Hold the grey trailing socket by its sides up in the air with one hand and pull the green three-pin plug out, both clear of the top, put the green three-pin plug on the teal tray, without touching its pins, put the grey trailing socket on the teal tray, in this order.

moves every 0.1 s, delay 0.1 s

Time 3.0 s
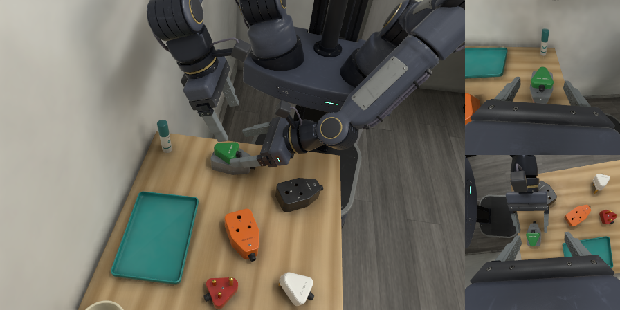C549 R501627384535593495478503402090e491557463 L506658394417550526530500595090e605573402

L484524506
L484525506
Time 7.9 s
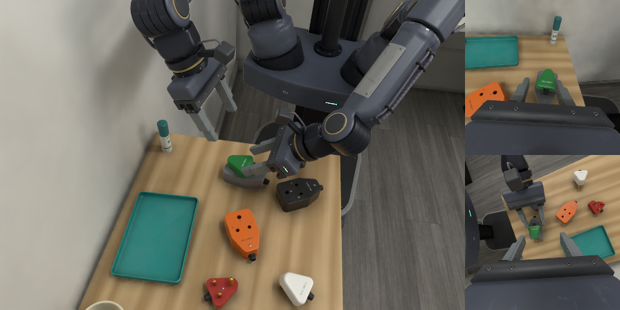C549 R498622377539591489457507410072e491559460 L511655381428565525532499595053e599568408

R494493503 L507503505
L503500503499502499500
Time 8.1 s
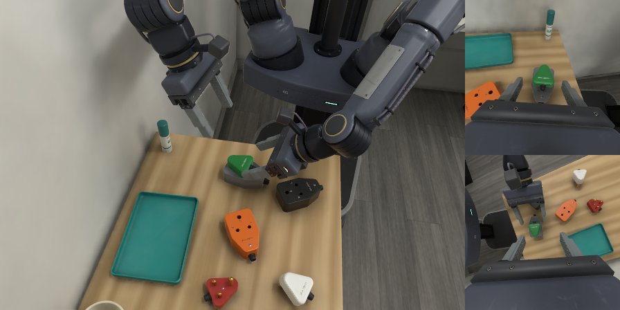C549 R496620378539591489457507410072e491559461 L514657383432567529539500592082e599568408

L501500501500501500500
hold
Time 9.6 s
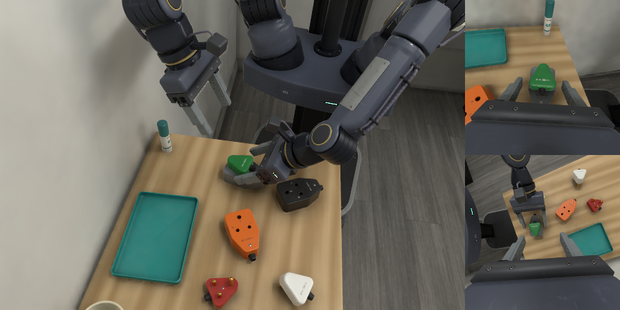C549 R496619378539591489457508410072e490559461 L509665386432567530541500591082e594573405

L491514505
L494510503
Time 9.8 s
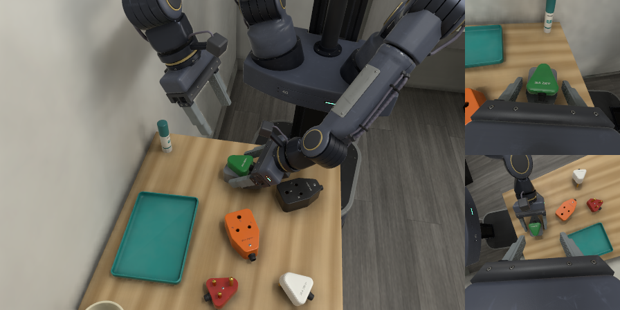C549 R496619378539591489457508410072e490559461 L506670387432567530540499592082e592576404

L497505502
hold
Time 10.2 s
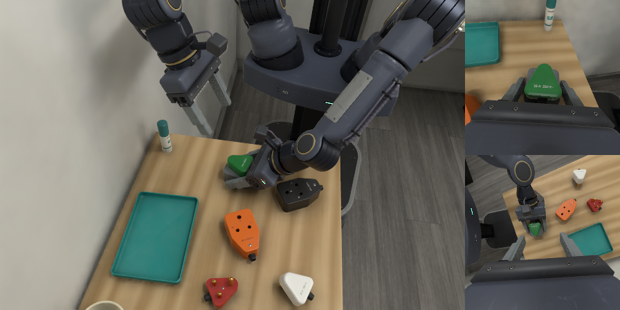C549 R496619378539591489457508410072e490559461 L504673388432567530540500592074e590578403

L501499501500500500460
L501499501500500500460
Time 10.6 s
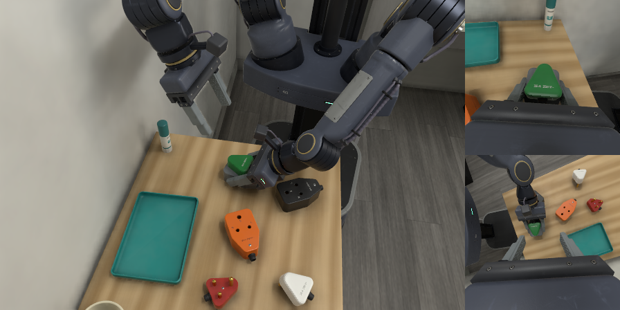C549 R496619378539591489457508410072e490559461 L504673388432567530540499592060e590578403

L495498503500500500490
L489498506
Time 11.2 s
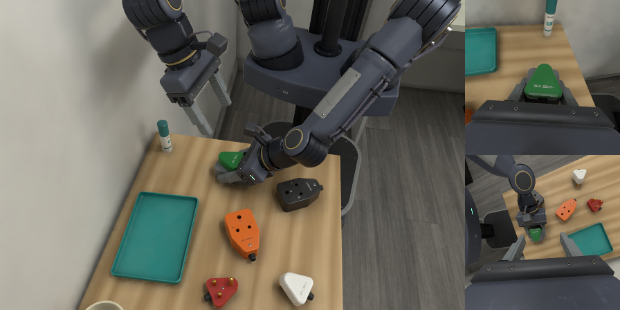C549 R496619378539591489457508410072e490559461 L498672391432567530540500592060e586579405

L495500503
hold
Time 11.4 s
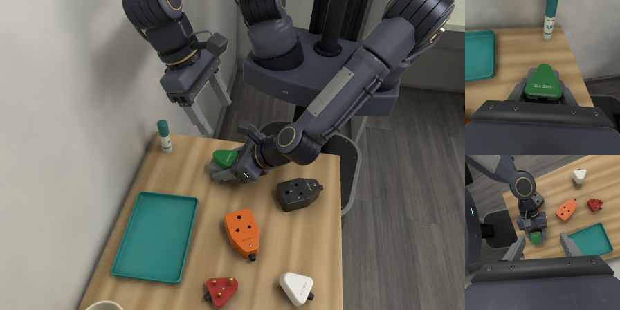C549 R496619378539591489457508410072e490559461 L495673392432567530539500592060e584580405

hold
hold
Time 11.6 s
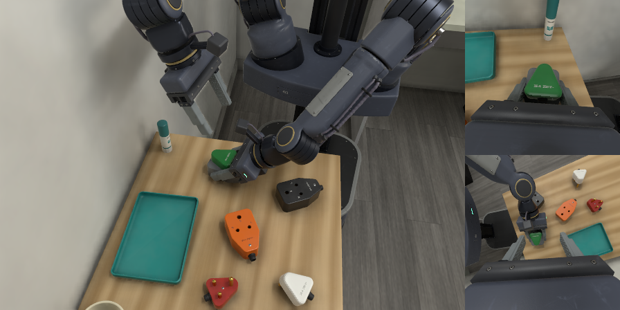C549 R496619378539591489457508410072e490559461 L495673392431567529539500592064e584580405

hold
hold
L500499501502500505500
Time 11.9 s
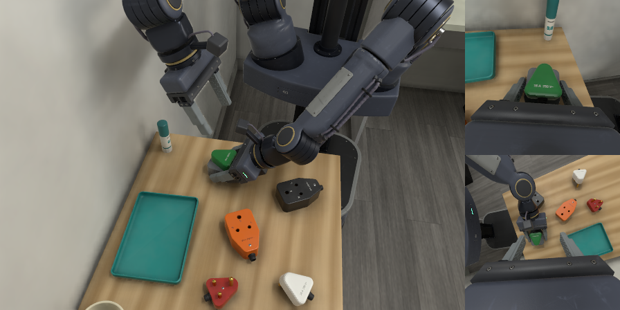C549 R496619378539591489457508410072e490559461 L495673392431567529539500592070e584580405

L500499501504501510500
L501500500506500513500
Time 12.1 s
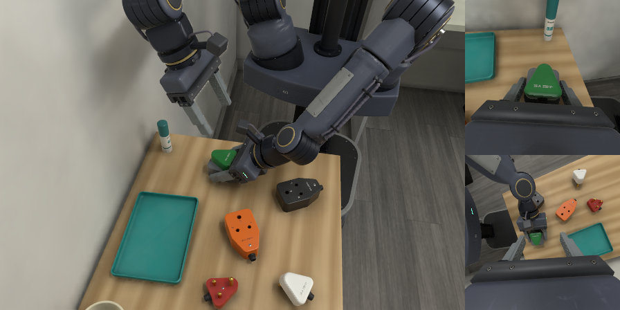C549 R496619378539591489457508410072e490559461 L495673392430565530539500592070e585581404

L501499501506500513500
L501499501503500509500
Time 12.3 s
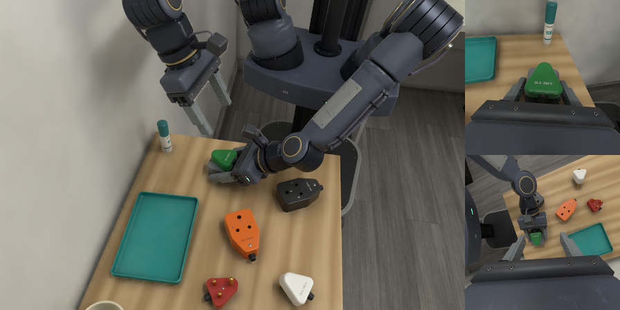C549 R496619378539591489457508410072e490559461 L495673392424557533539500592070e589585399

hold
hold
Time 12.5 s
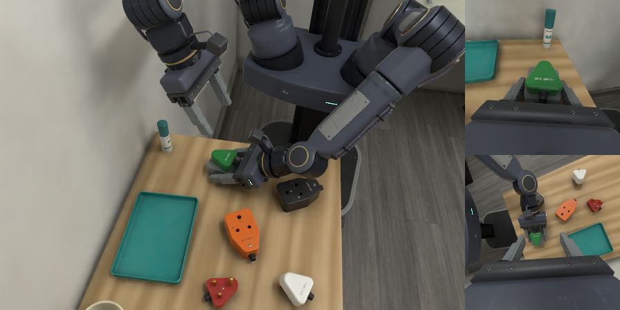C549 R496619378539591489457508410072e490559461 L495673392421550534539500592070e592589396

L501499500500500500460
L501499500500500500460
L501499500500500500460
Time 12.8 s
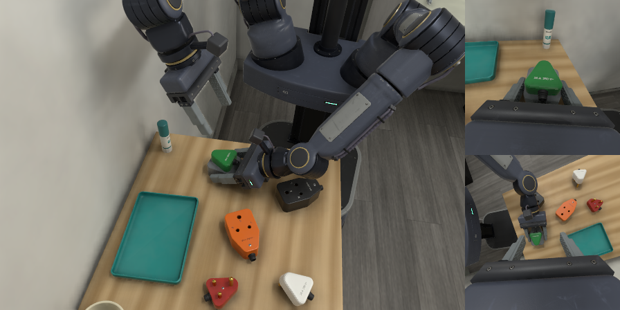C549 R496619378539591489457508410072e490559461 L495673392420550534540500592070e593589396

hold
hold
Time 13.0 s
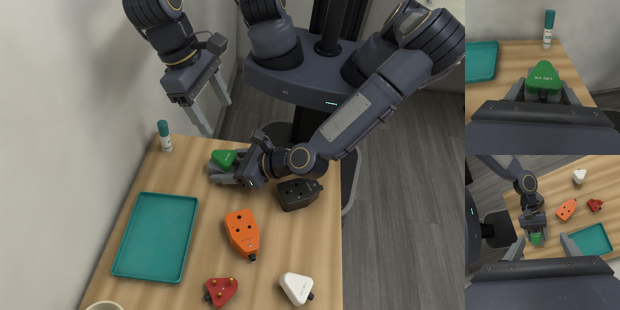C549 R496619378539591489457508410072e490559461 L495673392420550534540500592069e593589396

L500499501500500500490
L500499501500500500490
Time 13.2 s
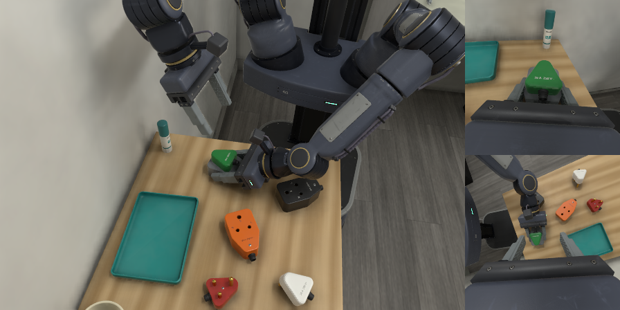C549 R496619378539591489457508410072e490559461 L495673392420550534540500592060e593589396

L500499501500500500490
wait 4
L501487501
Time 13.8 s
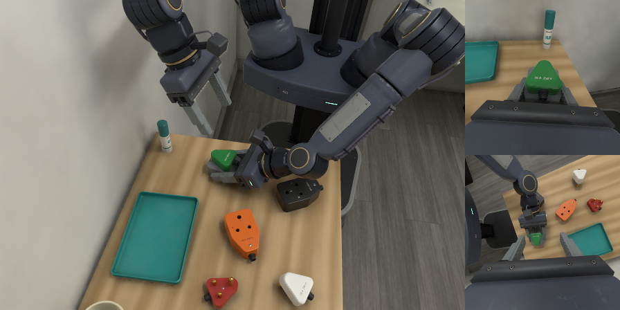C549 R496619378539591489457508410072e490559461 L495673392420550534540500592060e593589396

R502500500 L502475500
R505503499500501500500 L504464495500497499500
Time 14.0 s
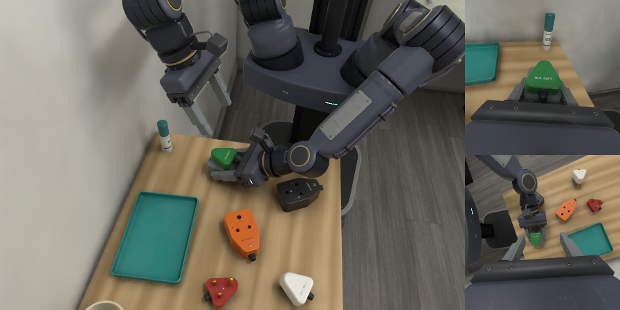C549 R496619378539591489457508410072e490559461 L495670392420550534539500592060e593588396

R509506496499502500500 L507461488500494498500
R512508495499503500500 L513463475499489496500
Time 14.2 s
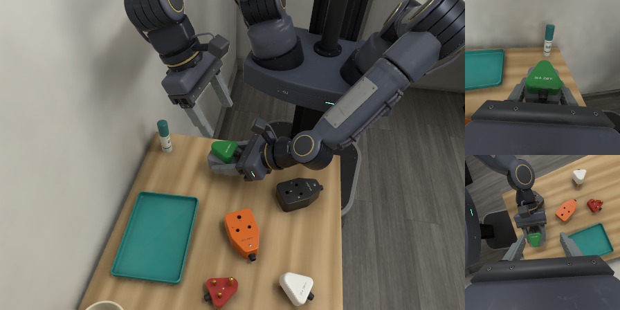C549 R496620378539591489457508410072e491559461 L495664391420550533538500592060e594583399

R512508495499503500500 L518470465498485494500
R512508495499502500500 L519477464498485494500
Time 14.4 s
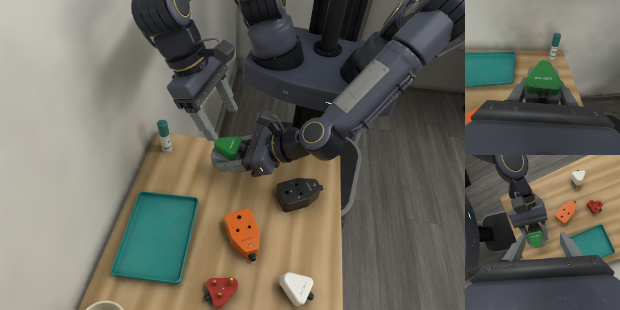C549 R499622376539591487455507411072e491559461 L499655384419554524528499596060e597576402

R511508495499502500500 L517483470499487495500
R511508495499502499500 L513488476499489496500
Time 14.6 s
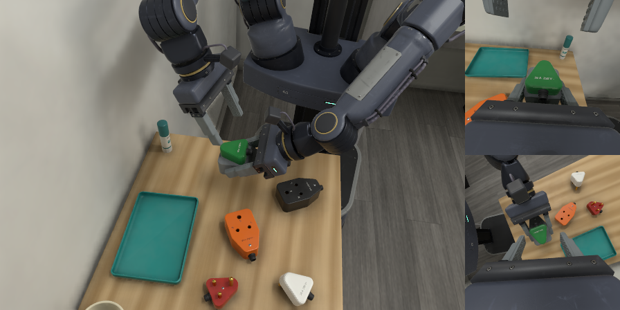C549 R501624375539591486454507412072e492559460 L502651378419557517520499598060e599570406

R510507495499502499500 L510491483499492497500
R507504498499502500500 L506494491499495499500
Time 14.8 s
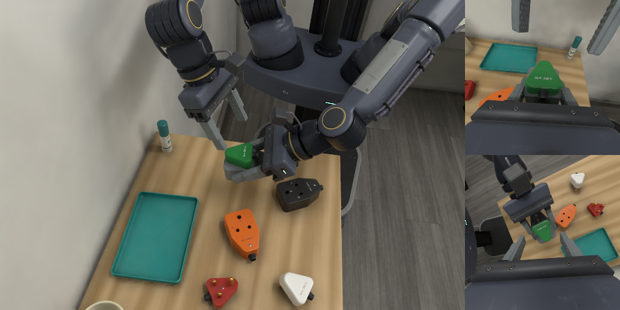C549 R504626374539591485452506412072e493559459 L505649372420560509511499599060e600568408

hold
hold
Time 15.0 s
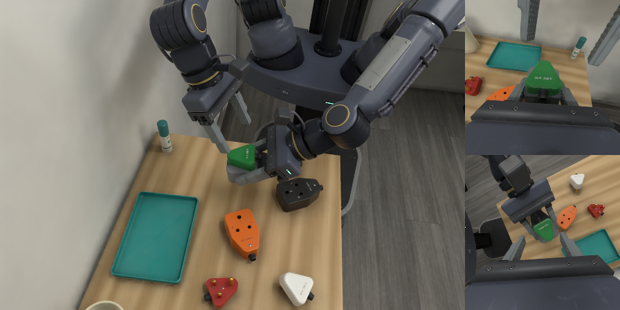C549 R505627373539591484451506413072e493559459 L506648370420560506508500600060e601566409

hold
R505509499
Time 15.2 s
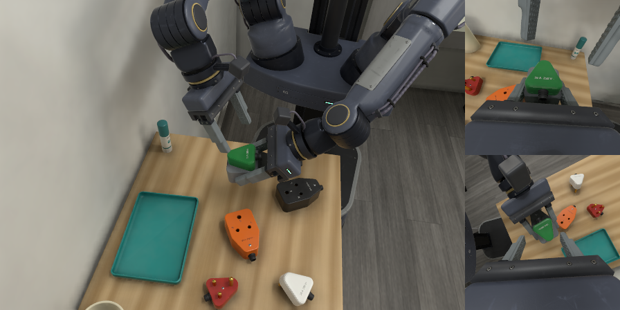C549 R505627373539591484451506413072e493559459 L506648371420560506507500600060e601566409

R509518497500500500490
R511523497
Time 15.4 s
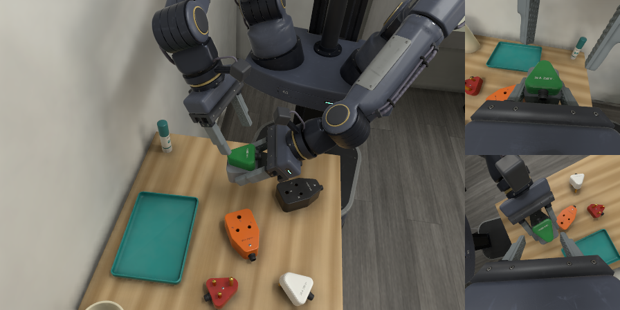C549 R506629373539591484451506413072e493559459 L506648371420560506508500600060e601566409

R510521497
R508516498
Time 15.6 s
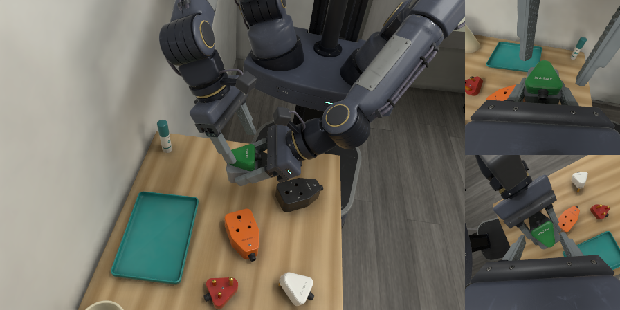C549 R507633372539591484451506413072e493560457 L506648370420560506508500600060e601566409

R506510499
R503505501
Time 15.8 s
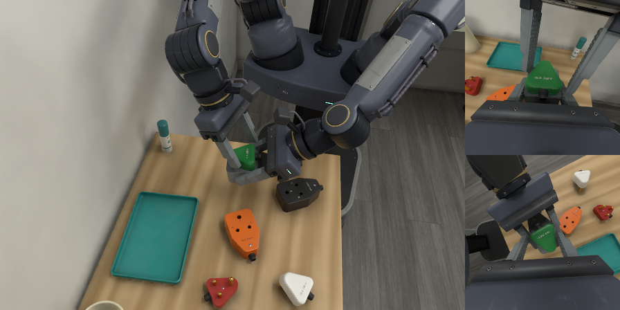C549 R509637371539591484451506413062e494561456 L506648371420560506508500600060e601566409

hold
hold
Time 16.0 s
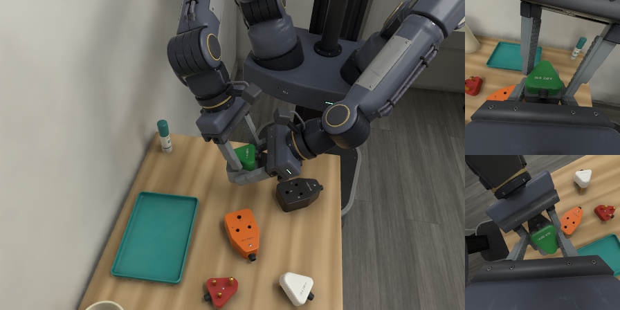C549 R510638371539591484451506413062e494561456 L506648371420560506508500600060e601566409

R500499500500500501460
R501499500500500501460 L501499500
R501499501500500500460
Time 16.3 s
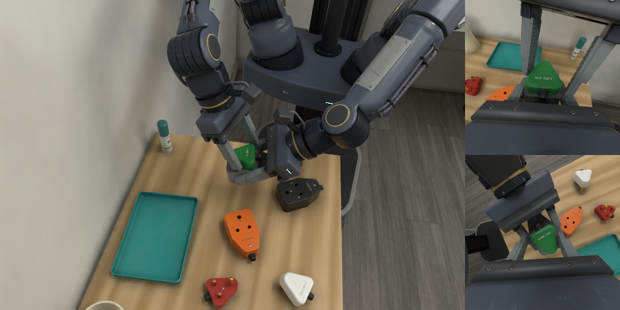C549 R510638371539591484451506413062e494561456 L506648371420560506508500600060e601566409

hold
hold
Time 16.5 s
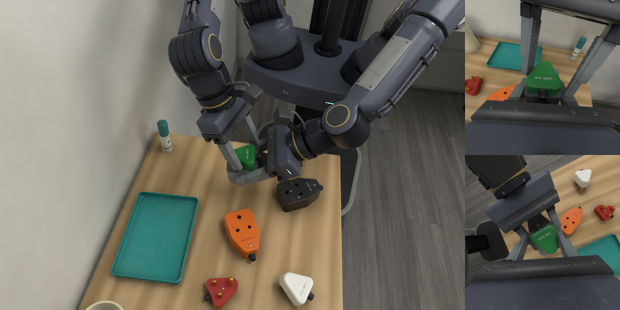C549 R510638371538591484451506413062e494561455 L506648370420560506508500600060e601567409

R502499501500500500460
R502499501500500500490
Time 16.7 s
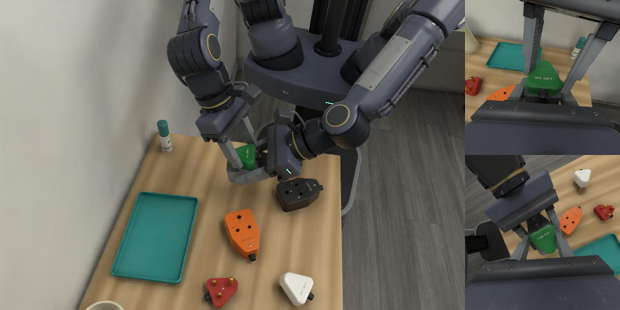C549 R510638371538591484451505413052e494561456 L506648371420560506508500600060e601566409

R501499502500500500490
R501499502500500500490
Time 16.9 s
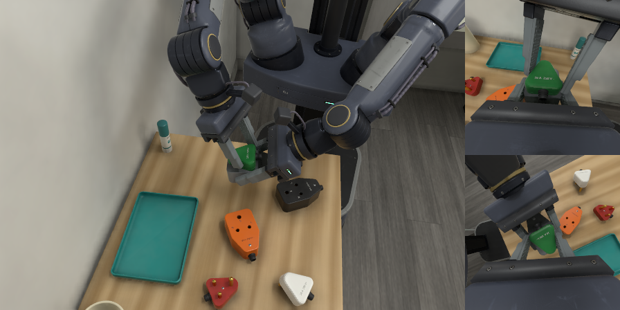C549 R510638371538591484450505413052e494561455 L506648371420560506508500600060e601567409

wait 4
R501494501
R500490500
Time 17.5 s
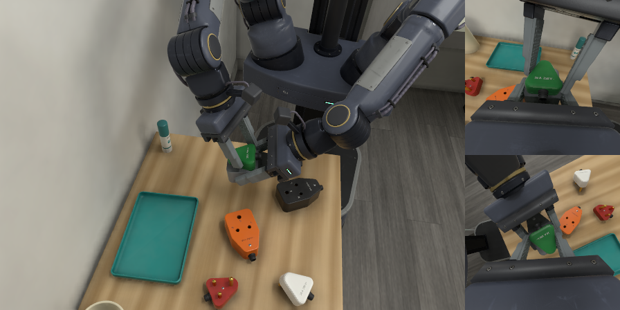C549 R510638371538591484450505413052e494561456 L506648371420560506508500600060e601567409

R500486500
R500485500
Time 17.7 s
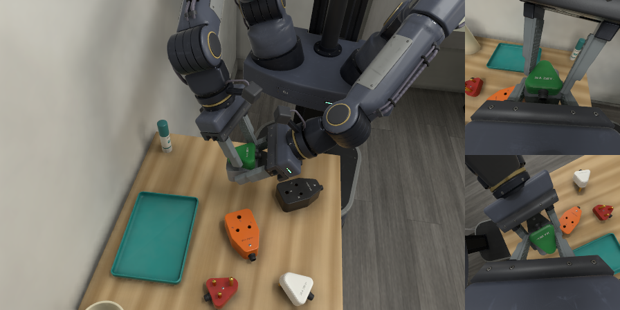C549 R509637371538591484451505413052e494561456 L506647371420559506508500600060e601566409

R501484501
R501485501
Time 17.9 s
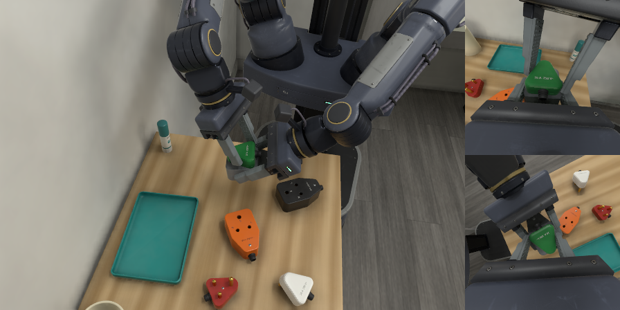C549 R509636371537591484451505413052e495561456 L506646370419559506508500600060e601566409

R501486501
R500486501
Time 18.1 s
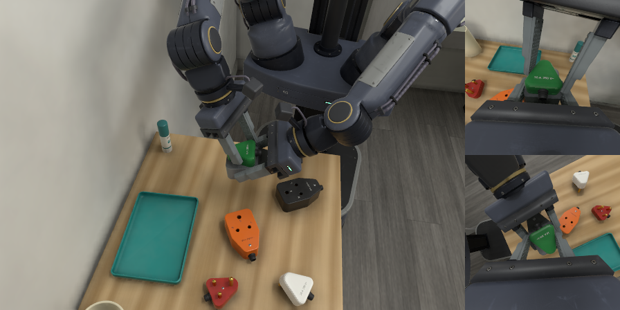C549 R509635371537591484451505413052e495561456 L506645371419558507508500600060e602566409

R500485501
R499479501
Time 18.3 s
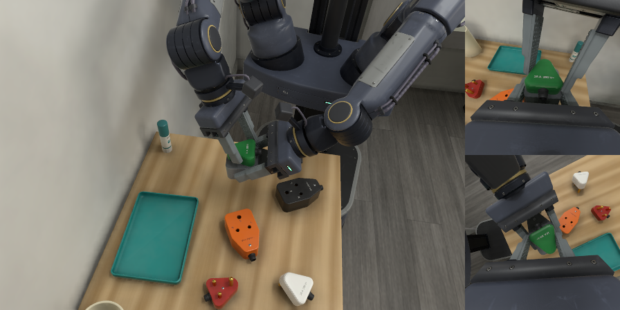C549 R509635371537591484451505413052e495561456 L506645371419558507508500600060e602566409

R499480502
R499487502
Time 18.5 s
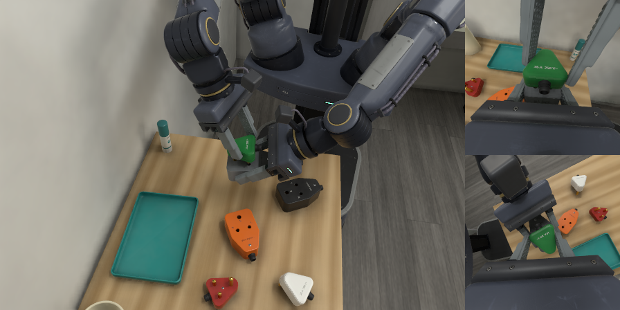C549 R509629371538591483451505413052e495560457 L506647370420560506508500600060e602566409

R499497502
R499494501
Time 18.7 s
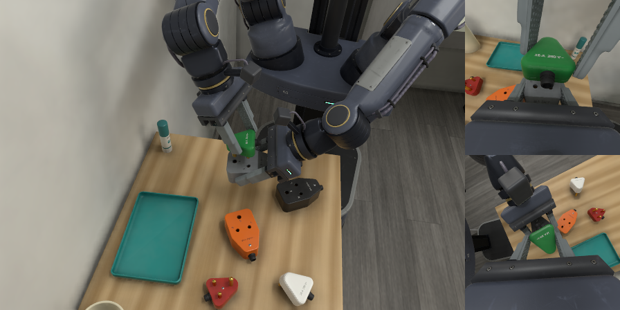C549 R509628371538591484450505413052e495559458 L506648370420560506508500600060e601567409

R499493501
R499489501
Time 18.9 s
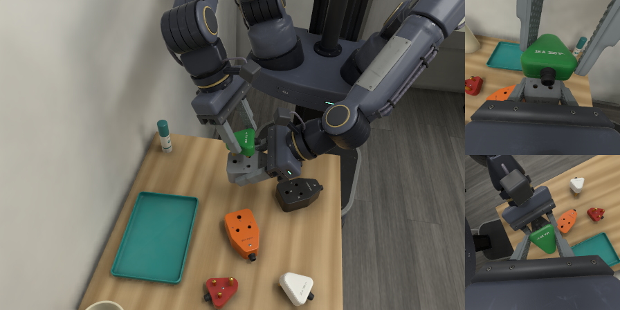C549 R509627371538591484450505413052e495559458 L506648370420560506508500600060e601567409

R499492501
hold
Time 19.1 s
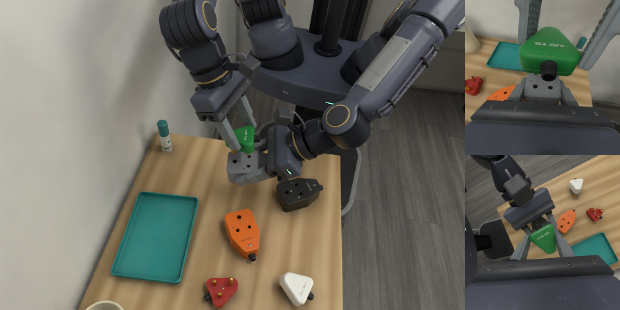C549 R508624371538591484450505413052e495559458 L506648370420560506508500600060e601567409

hold
hold
hold
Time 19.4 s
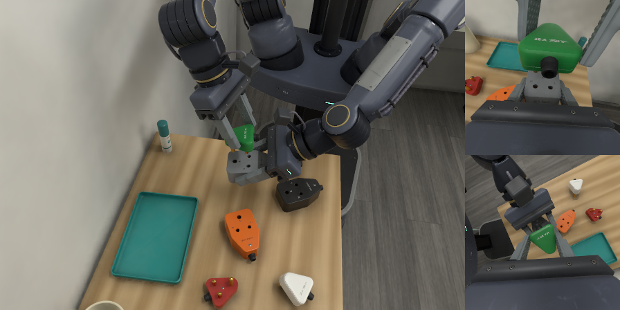C549 R508624371538591484451505413052e495559458 L506648370420560506508500600060e601567409

R492505500500502502500
R482510498501505505500
